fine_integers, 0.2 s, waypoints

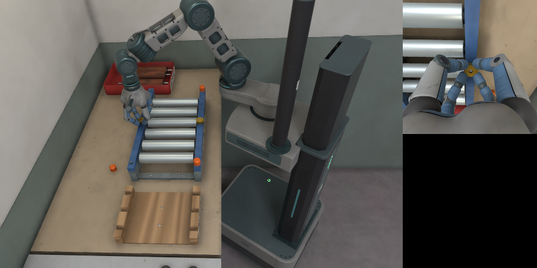R 445 342 103, -1 -1 -100, 98 -18 0, 21, tips 0 -17 156, 21 0 157, 0 23 157, -20 0 157. Base. Camera -333 915 933, 45 -54 -71, -80 -60 -5
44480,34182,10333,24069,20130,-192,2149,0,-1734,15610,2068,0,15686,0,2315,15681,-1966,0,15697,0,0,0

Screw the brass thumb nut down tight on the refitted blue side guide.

45052,34305,10431,28149,13824,-24,714,0,163,14495,-1032,-100,13686,0,-703,13846,1134,-100,13697,38,2,-8
